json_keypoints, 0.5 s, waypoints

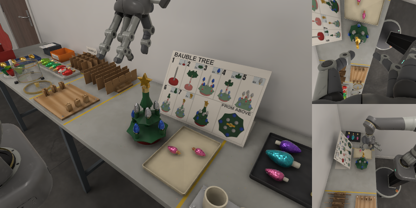R 522 0 370, -6 -2 -100, -98 -20 6, 53, tips 0 -39 175, 30 125 157, 0 37 178, -30 125 157. Base. Camera 127 -452 571, 60 57 -56, 68 -73 -2
{"arm": {"points": [529.6, 2.4, 489.3, 558.1, 7.7, 367.3, 486.8, -7.2, 371.8], "thumb": [0.0, -39.0, 175.2], "index": [30.3, 124.6, 157.1], "middle": [0.0, 37.4, 177.7], "ring": [-30.3, 124.6, 157.1]}, "base": [0.0, 0.0, 0.000]}

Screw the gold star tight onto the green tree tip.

{"arm": {"points": [497.5, 2.8, 501.4, 525.5, 8.1, 379.2, 453.9, -6.8, 384.2], "thumb": [0.0, -39.2, 175.1], "index": [30.3, 124.0, 157.6], "middle": [0.0, 37.3, 177.6], "ring": [-30.3, 124.1, 157.9]}}
